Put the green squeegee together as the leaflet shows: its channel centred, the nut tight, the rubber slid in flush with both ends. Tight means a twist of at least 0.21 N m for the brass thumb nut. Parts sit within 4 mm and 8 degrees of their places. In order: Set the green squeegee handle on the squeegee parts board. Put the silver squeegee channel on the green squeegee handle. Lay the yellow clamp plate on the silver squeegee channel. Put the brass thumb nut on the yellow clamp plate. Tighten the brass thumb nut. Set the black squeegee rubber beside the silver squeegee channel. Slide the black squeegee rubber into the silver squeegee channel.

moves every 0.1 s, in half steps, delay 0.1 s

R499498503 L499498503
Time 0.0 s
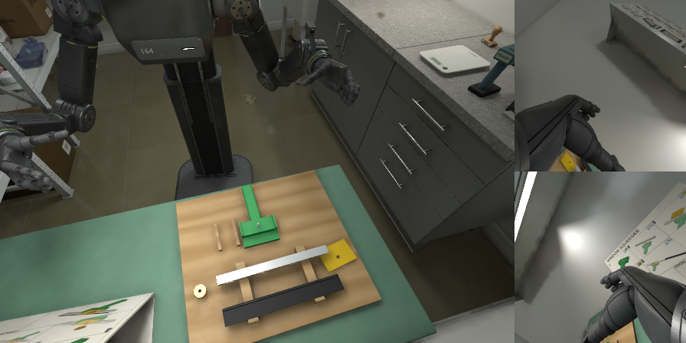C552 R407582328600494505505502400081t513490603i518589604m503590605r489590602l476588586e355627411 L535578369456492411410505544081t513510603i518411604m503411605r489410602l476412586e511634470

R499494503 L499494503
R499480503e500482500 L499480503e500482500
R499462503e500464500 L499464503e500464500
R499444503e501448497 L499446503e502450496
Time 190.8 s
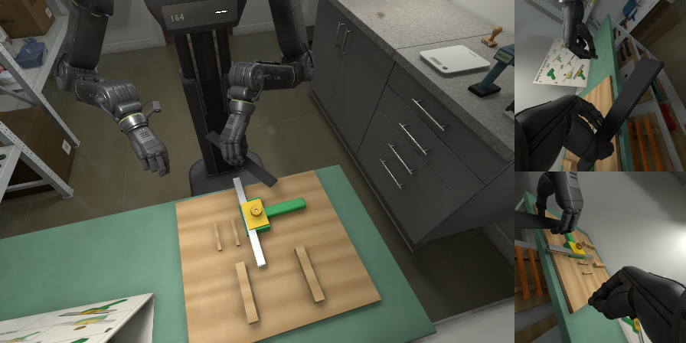C552 R439625352506595469568473432000t513542602i521538604m504539603r492534553l483533548e363605428 L484630369525594475569501572029t512481604i518440605m504440605r489446602l477444592e532615451

Rt500498500i500501500r500500498l500500498 L456516581500548500500
Rt499498500m500502501r500501498 L456516581500548500500
Ri501501500l500501499 L458516580500546500500
Rl500501500 L462520570502542499500t501496500
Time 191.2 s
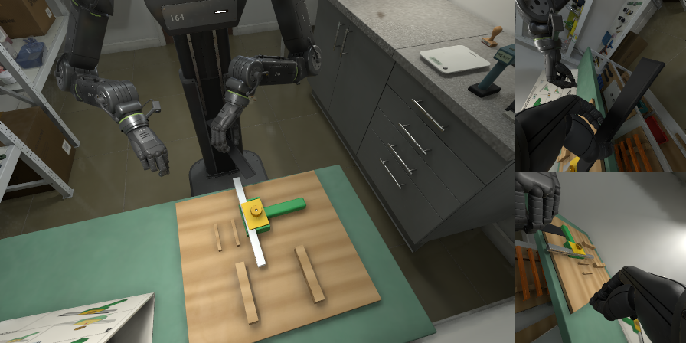C552 R439625352506595469568473432000t513540602i520540605m504539603r492534551l482533546e363605428 L476633382518593469587500550029t512481604i518440605m504440605r489446602l477444592e538614457

Rt498498500 L469528559502536499500
Ri501502501r500500501 L479540535502526499500
Rt498497500m500502502 L490548515
Ri501502501 L498542501500506500500
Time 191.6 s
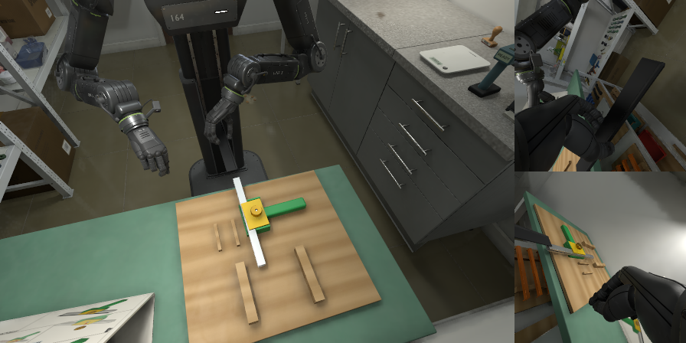C552 R439625352506595469568473432000t513539602i521540605m504539603r492535550l482534546e363605428 L470637392511593466596499530029t512482605i518440605m504440605r489446602l477444592e541612460

Rt498497500 L501532497
Ri501501500m499503501 L503518498
L502508499
hold
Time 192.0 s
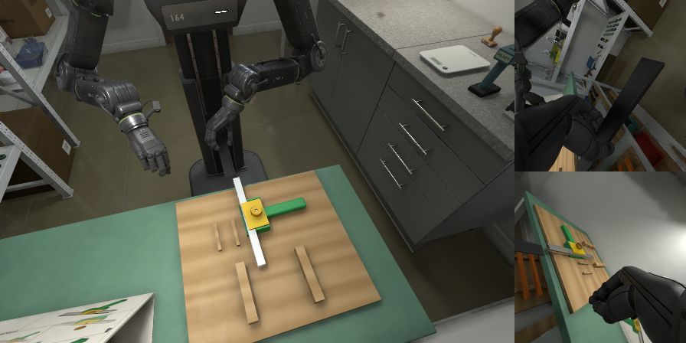C552 R439625352506595469568473432000t513538601i522541605m504539604r492534551l482534546e364605428 L470643392510593466596499527029t512482605i518440605m504440605r489446602l477444592e542612461

hold
hold
R513498495502496499500
R531498487501492497500 L502498499499500498500
R561496470503484494500 L503498494496500498500
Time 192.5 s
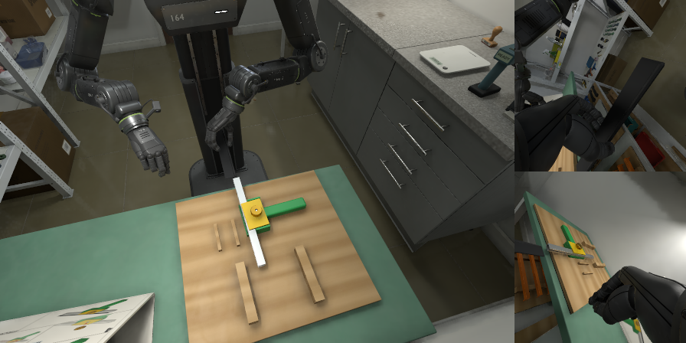C552 R439625351507595469569473433000t512538601i521540605m503539604r492534551l482534546e364605427 L470644392510593465596499527029t512482605i518440605m504440605r489446602l477444592e542612461

R585496456505478493500 L504498491495498496500
R603494446504472491500 L504498491
R612494442506470490500i501503501m500503502 L501498495496498498500
R615498443505470488500t498497500
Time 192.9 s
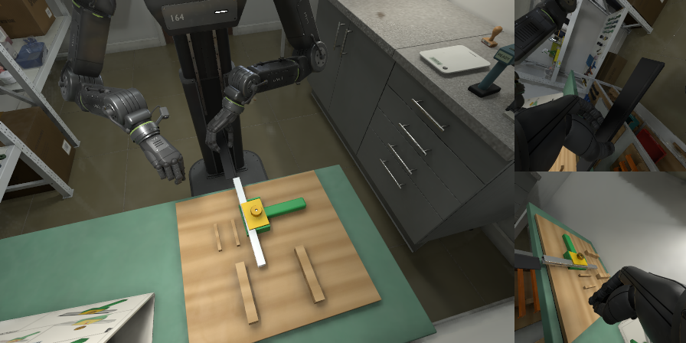C552 R452625345513595472575472440000t512538601i521540605m503540604r492534551l482534546e372607415 L470643390512592464596498528029t512482605i518440605m504440605r489446602l477444592e541612460

R615504443505470488500
R612510442505470488500 Lt501495499i500502500
R612516442506470490500
R609522444506472490500i499500500
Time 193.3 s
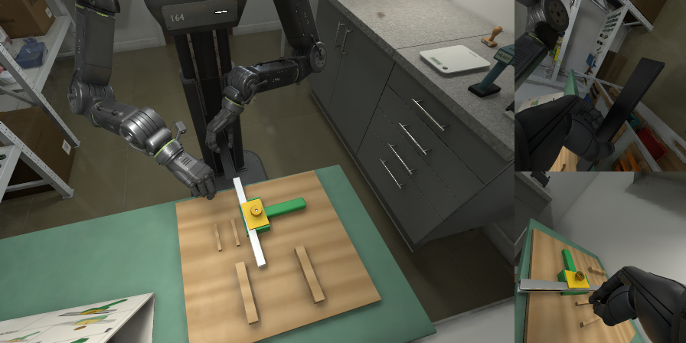C552 R472626334524595479583469453000t512537601i522542605m503541605r492534551l482534546e386606400 L470643390513592463596498528029t512482605i518440605m504440605r489446602l477444592e541613460

R600526449506474490500t499507498i498496499m499496498l500499501
R579534461504480491500t502523488i495488494m499488492
R554540474500486493500t505534476i494481489m498482486r499501499l500500499
R527542487t503528481i497485491m498484489r500500498
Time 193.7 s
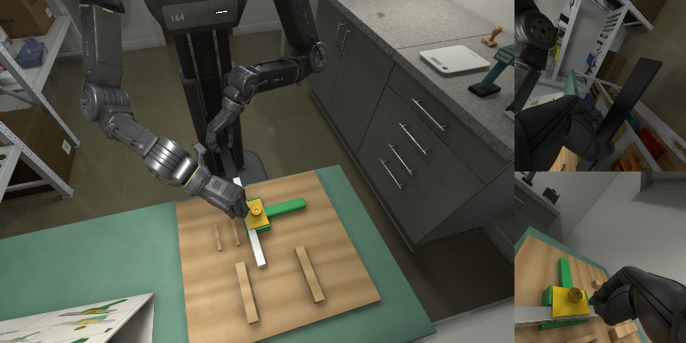C552 R490631325531594487588466466000t511539600i519540605m504542605r492534551l482533546e402601389 L470643390513592463596498528029t513481604i518440605m504440605r489446602l477444592e541613460

R511538496t503520487i501490495m495488493r500500498l501501498
R502530499t502511493i502496499m495492496r500501498l500501498
R501522502500500500500t501503497i504501501m495496498r500501498
R499514503t502494501i506505502m497500500r500501498l500500498
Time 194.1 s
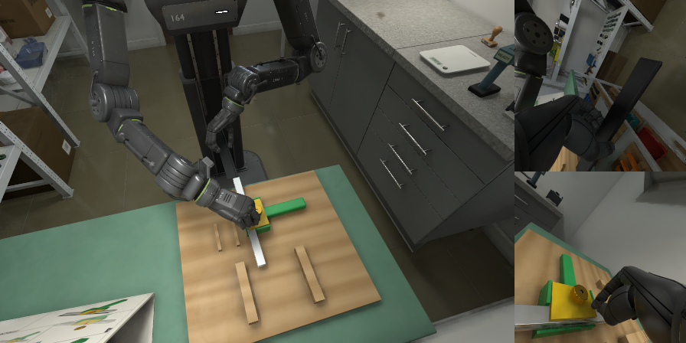C552 R493638323534593488588464469000t508540599i516537603m506544606r492535549l482534544e407600388 L470643390513592463596498528029t513481604i518440605m504440605r489446602l477444592e541613460

R499508503l500501499
R499506503r500500501l500500501
Rm501498500
Rt502514494i499496499m500490495r500499503l501499503
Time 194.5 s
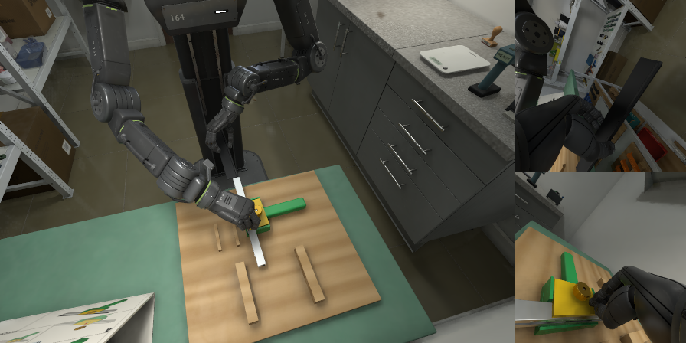C552 R493639323534593488588464469000t510536600i520539604m503544606r492536547l482535543e408600388 L470643390513592463596498528029t513481604i518440605m504440605r489446602l477444592e541613460

Rt505529483i496488494m499483489r500499501l501499501
Rt507534475i495484490m499479485r499500500
Rt504522484i497489493m500484489r500500498l500500498
Rt501512491i500492495m498489493 L500500500
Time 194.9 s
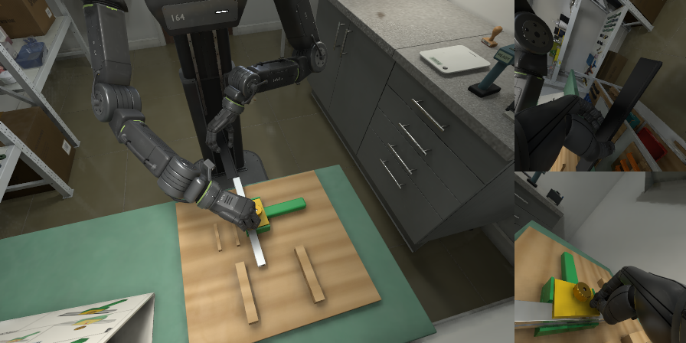C552 R494639323534593488588464469000t512545597i518537604m505541604r492535550l482534545e408600388 L471643390513592463596498528029t513481604i518440605m504440605r489446602l477444592e541613460

Rt499504497i502497498m498493497r500501498 L500500500500502500500
Rt498497501i505504501m498497500r500501498l500501498 L502500499501502502500
Rt498491504i507510505m500503503 L501498497499504503500
Rt498489505i505508504r500501499l500501499
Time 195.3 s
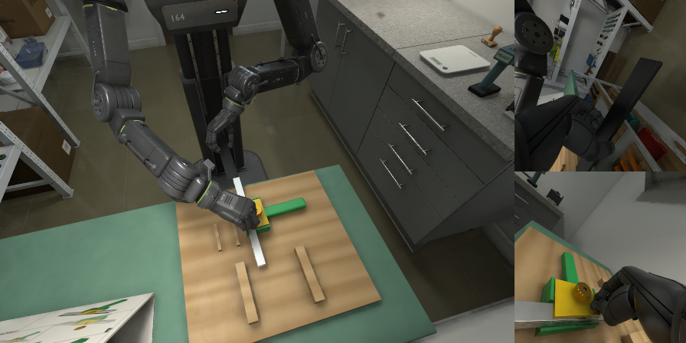C552 R494639323534593488588464469000t511545596i518535601m502539603r492536547l482534543e408600388 L471643390512592463596498527029t513481604i518440605m504440605r489446602l477444592e541612460

Rr500500501l500500502 L501500497501502502500
Rr500499503l501499503 L502500499501502502500
hold
Ri499500500r500499502l501499502
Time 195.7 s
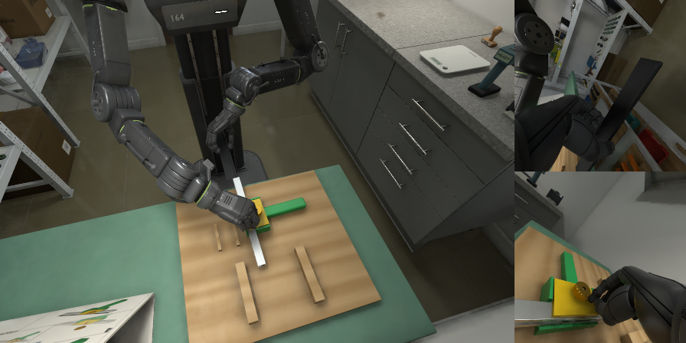C552 R493639323534593488588464469000t513541598i523542605m504540604r492536548l482535544e408600388 L471643389511592463597499526029t513481604i518440605m504440605r489446602l477444592e542612459

Rr500500502
Rl500500501
hold
hold
Ri500499499
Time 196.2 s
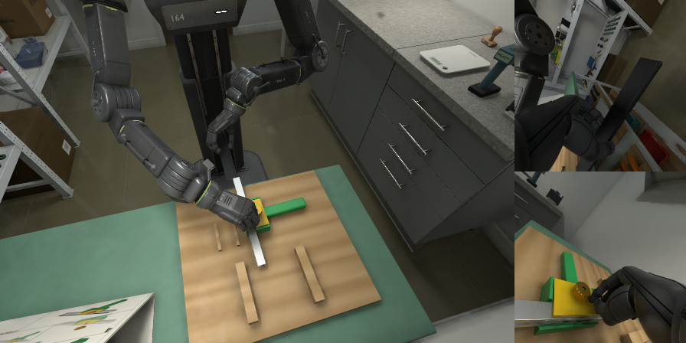C552 R493639323534593488588464469000t513540599i523543605m504539604r492535551l482534546e408600388 L471643389510592463597500526029t513481604i518440605m504440605r489446602l477444592e543612459

L499498498
L501498497
Ri499499500 L501498495
L502498492
L502500492
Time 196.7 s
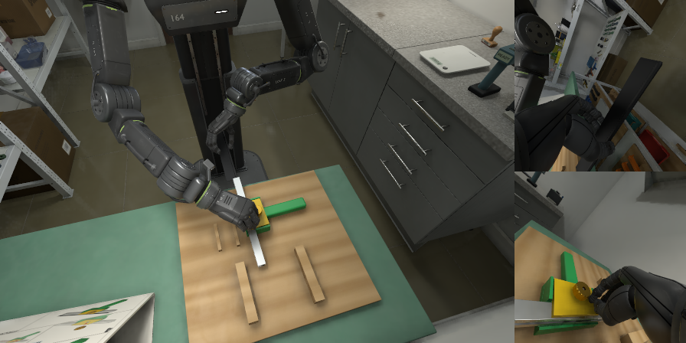C552 R493639323534593488588464469000t513540599i523542605m504539604r492535551l482534546e408600388 L471643388510592463597500526029t513481604i518440605m504440605r489446602l477444592e543612459

Ri499499499 L502500492
L501500495
Ri499499499 L502498496
hold
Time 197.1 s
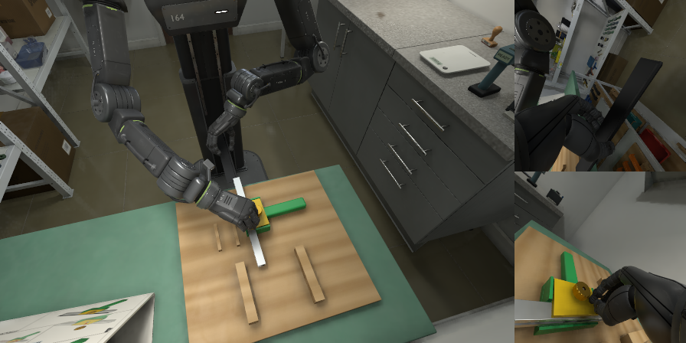C552 R493639323534593488588464469000t513540599i522542604m504539604r492535551l482534546e408600388 L471643387510592463597500526029t513481604i518440605m504440605r489446602l477444592e543612458

Rt495494503 L500500500
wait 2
Rm501502501
L500498500
L501498497t499496499m500503499
